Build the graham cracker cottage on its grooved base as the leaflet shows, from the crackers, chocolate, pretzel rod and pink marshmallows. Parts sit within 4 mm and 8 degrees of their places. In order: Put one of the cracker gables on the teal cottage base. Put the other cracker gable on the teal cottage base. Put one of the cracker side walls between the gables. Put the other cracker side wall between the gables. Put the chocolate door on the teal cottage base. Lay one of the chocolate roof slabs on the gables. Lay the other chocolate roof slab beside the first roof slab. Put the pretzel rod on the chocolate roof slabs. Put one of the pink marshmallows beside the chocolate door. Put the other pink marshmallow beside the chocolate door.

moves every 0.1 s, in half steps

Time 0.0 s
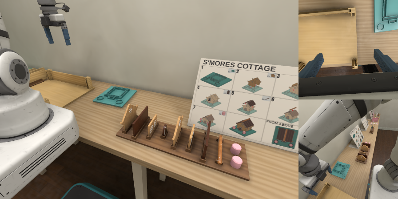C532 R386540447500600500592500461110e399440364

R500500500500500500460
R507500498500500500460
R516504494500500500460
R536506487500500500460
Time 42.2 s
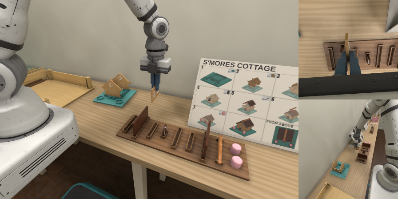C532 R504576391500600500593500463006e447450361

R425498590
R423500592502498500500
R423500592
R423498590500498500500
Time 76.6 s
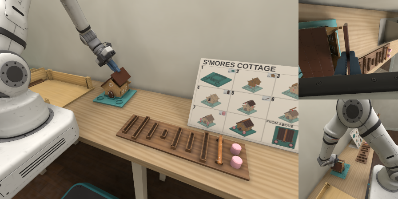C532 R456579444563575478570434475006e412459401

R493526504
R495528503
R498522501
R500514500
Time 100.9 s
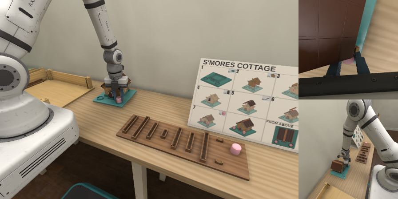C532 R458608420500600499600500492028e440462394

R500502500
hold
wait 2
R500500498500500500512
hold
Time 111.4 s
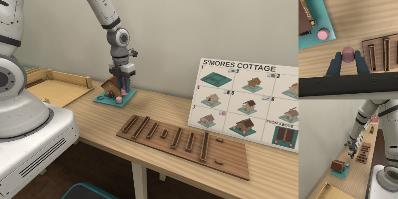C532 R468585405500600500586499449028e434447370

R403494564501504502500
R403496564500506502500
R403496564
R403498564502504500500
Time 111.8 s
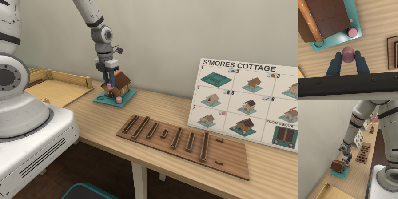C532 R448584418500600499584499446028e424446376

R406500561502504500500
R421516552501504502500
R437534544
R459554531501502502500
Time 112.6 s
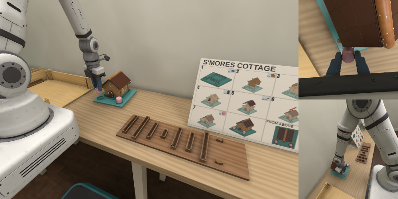C532 R429598430500600500582500443028e418455394

R500510500
hold
R500500500
hold
hold
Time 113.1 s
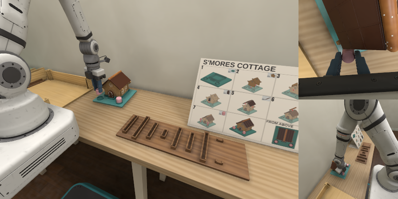C532 R429600431500600500582500443028e419455395

hold
R500506500
R500512500
R500522500
R500528500498500501500
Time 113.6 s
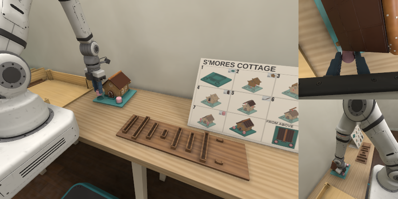C532 R429602431500600500582500443028e419457397

R500528500
R500524500
R500516500
R500510500
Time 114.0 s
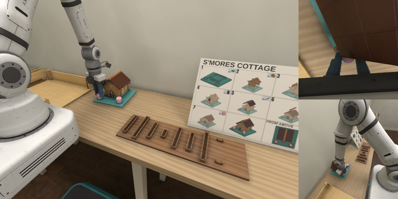C532 R429607430499600499582500443028e421461401

hold
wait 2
R500500500500500500512
hold
hold
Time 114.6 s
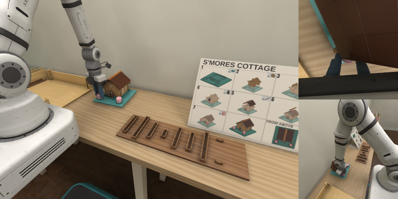C532 R429608431499600499582500443030e421461401

hold
hold
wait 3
R500494500
R500486500
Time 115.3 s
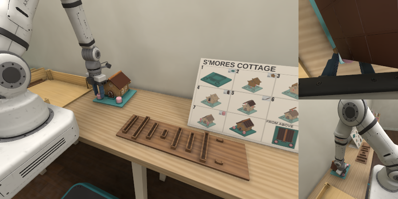C532 R429608431499600499582500443040e421461401

R500468500
R500450500
R499426498
R495410495500500500530
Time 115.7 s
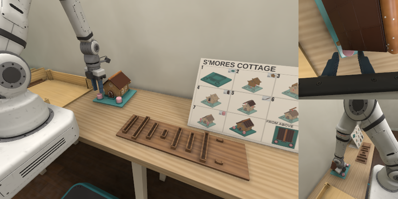C532 R429598431499600499582500443040e418455394

R487400486
R477400478
R471410470
R469424469
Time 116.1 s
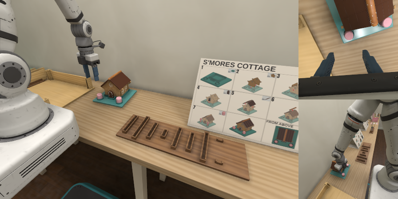C532 R425578427499600499582500443066e412444375

R475448475
R484468483
R491486494
hold
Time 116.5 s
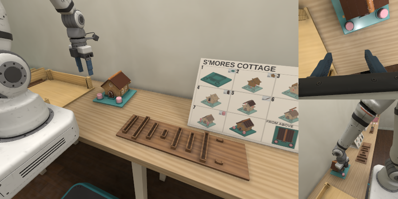C532 R421570423499600499582500443070e408440365

R500500500
hold
hold
hold
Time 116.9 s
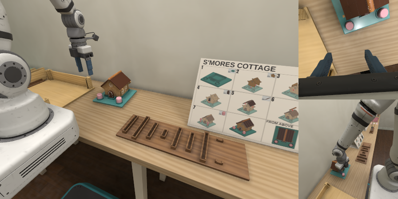C532 R421570423499600499582500443070e408440365

hold
hold
hold
hold
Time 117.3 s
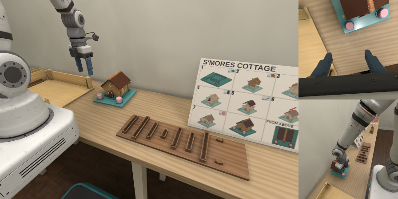C532 R421570423499600499582500443070e408440365

hold
hold
hold
hold
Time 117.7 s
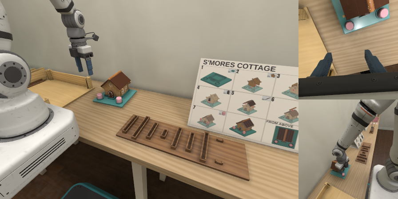C532 R421570423499600499582500443070e408440365

done
